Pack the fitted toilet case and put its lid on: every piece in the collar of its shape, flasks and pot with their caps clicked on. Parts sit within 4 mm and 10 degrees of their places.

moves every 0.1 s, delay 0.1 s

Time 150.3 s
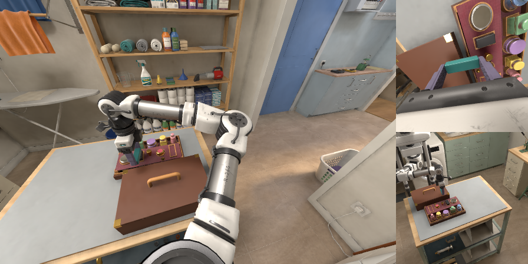C538 R439604346500600500484500599075e525559329

R543504540501496500500
R542508540501497499500
R541514539500497499500
R536523534500497500500
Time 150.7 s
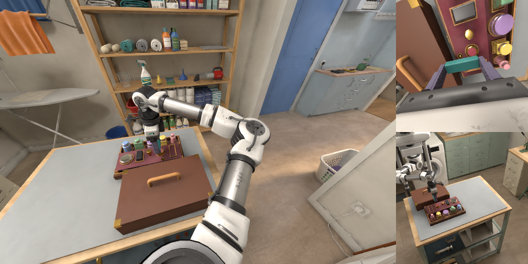C538 R457606362500600500479500598075e537563325

R530530527500497500500
R518531517
R508525508501499500500
R502514502501499500500
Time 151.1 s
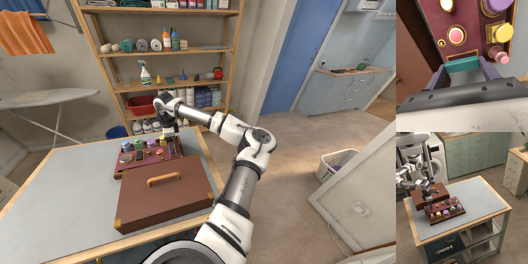C538 R467618371500600499476501597075e543570323

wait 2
R500500500
hold
R500502500
R500505500
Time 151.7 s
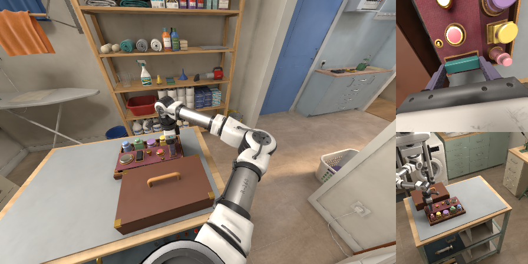C538 R468620371500600500475500597075e543571322

R500506499
R500506499e501506500
R500506500e501506500
R500506500e501506500
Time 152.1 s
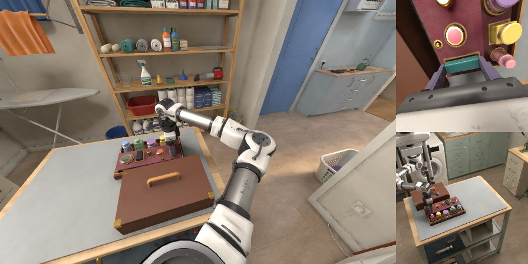C538 R468623371500600500475500597075e544573322

R500505500
hold
hold
R500500500
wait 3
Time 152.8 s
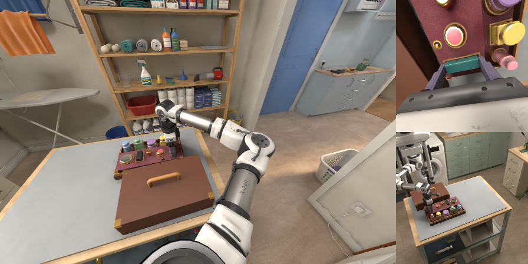C538 R468624371500600500475500597075e544574323

R500500500500500500510
R500500500500500500509
hold
hold
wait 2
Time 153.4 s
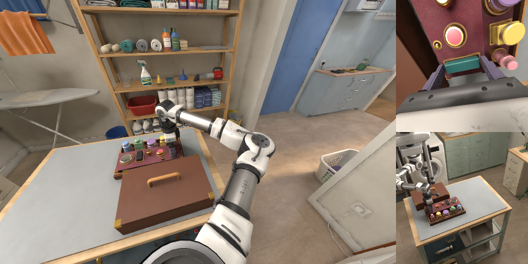C538 R468624371500600500475500597084e544574323

R500497500
R500488500
R501476499
R501462494
R501454486e502471494
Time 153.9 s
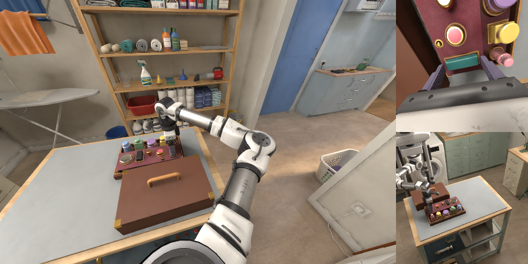C538 R468620371500600500475500597084e543572322

R501455472500499500500e506462488
R501463461500499499460e511466484
R501475451499499500460e515479483
R501487445499499500460
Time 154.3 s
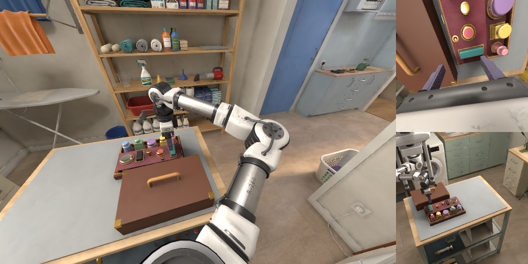C538 R468602361500600501474499597084e546559318

R502496442
R502500442
R501504444
R501507450499499500500
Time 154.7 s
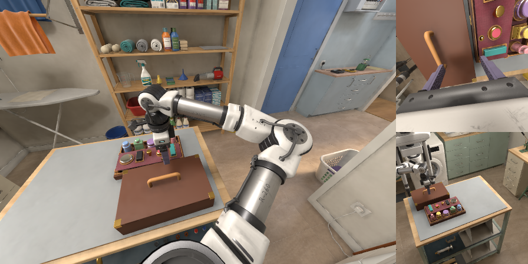C538 R468598338500600501473499596084e553556311

R501510463499499500460
R501511478499500500466
R500507490
hold
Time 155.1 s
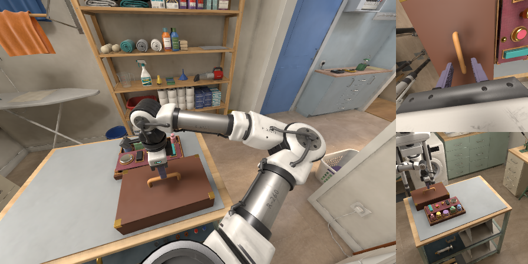C538 R468602323500600501473500596035e557556308

hold
hold
R499509501
R498517501
